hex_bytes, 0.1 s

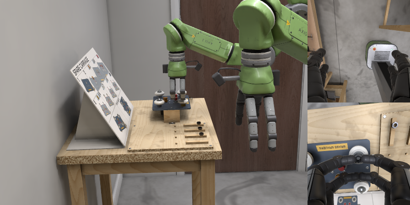R 70 433 1412, 0 100 0, -8 0 -100, 8, tips 18 -12 130, 18 12 131, -18 6 128, -18 -6 128. L 203 327 799, 0 100 0, 1 0 100, 126, tips 18 74 147, 18 -74 147, -18 -74 147, -18 74 147. Base. Camera 1336, -1 30 95, 100 5 0

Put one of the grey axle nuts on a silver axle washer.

8007CD800801801A96FFF800800800800800800800800800800800800800800800800800800000800800800800800800800800800800800800800800800
